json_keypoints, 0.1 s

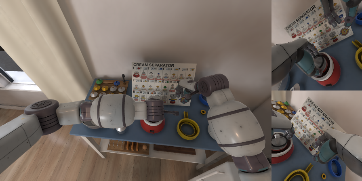R 586 -497 187, 0 0 -100, 99 16 -1, 26, tips 21 35 153, 34 82 154, 9 81 154. L 551 -326 121, 2 0 -100, -100 8 -2, 62, tips 21 -16 153, 34 -99 155, 9 -99 155. Base. Camera 147 -222 810, 65 -1 -76, -8 -99 -6
{"right": {"points": [586.2, -496.7, 306.6, 562.7, -500.5, 186.7, 608.6, -493.1, 186.4], "thumb": [21.0, 34.6, 153.3], "index": [33.6, 81.5, 154.3], "middle": [8.5, 81.4, 154.5]}, "left": {"points": [548.1, -326.1, 240.6, 509.7, -322.5, 119.7, 591.7, -329.2, 121.5], "thumb": [21.2, -15.9, 153.3], "index": [33.9, -98.5, 154.8], "middle": [8.6, -98.6, 154.7]}, "base": [0.0, 0.0, 0.000]}

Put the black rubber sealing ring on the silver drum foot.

{"right": {"points": [586.2, -497.0, 306.3, 562.6, -500.8, 186.4, 608.6, -493.4, 186.2], "thumb": [21.2, 34.3, 152.6], "index": [33.4, 82.2, 154.3], "middle": [8.5, 82.0, 154.7]}, "left": {"points": [546.9, -324.5, 239.6, 510.2, -321.0, 118.8, 588.8, -327.5, 120.5], "thumb": [21.3, -18.4, 153.2], "index": [33.8, -97.0, 154.7], "middle": [8.6, -97.7, 154.6]}}
